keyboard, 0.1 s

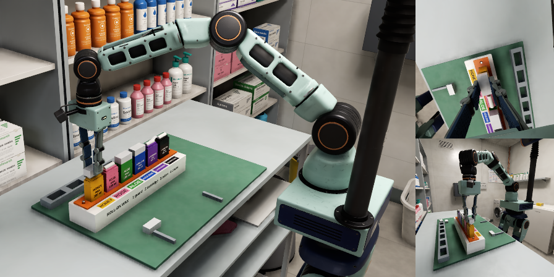R -269 669 1166, 1 100 1, -85 0 53, 24. Base. Camera 847, 3 44 90, 100 -6 0

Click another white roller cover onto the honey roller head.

> f3 s1 x23
